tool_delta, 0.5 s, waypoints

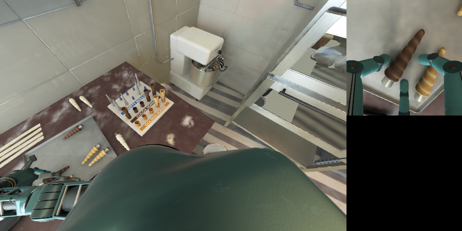R -616 660 16, 11 99 10, 76 -2 -65, 59, tips 0 -38 153, 32 19 153, -32 19 153. Base. Camera 1472, 0 86 50, 100 0 0

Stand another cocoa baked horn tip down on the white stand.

R499497510500500500478t500511498i488493497m512493497 B500500500
